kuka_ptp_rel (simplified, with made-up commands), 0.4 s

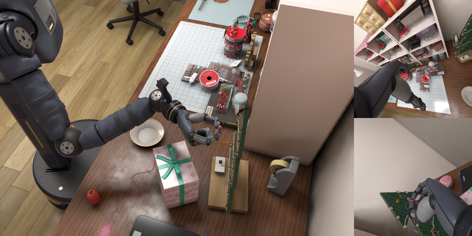R joints 21 31 -12 97 -47 -67 165, 643 -478 314, 97 -24 9, -24 -97 -7, 0, tips 17 34 106, 19 54 108, 6 45 63, -10 43 56, -22 42 51. L joints 121 3 -83 82 83 -96 79, 503 -93 502, 0 0 -100, -100 0 0, 96, tips 15 12 123, 21 -106 124, 4 -106 125, -13 -107 122, -28 -104 102. Torso joints 713. Camera 493 -966 1010, 4 62 -79, 100 -8 -2

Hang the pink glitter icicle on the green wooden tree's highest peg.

R: PTP_REL {A1 1.12, A2 -1.97, A3 1.45, A4 -1.08, A5 -0.78, A6 1.45, A7 -1.83}
R: GRIP(0.0)
L: PTP_REL {A1 0.03, A2 0.06, A3 0.03, A4 0.01, A5 0.03, A6 -0.02, A7 -0.04}
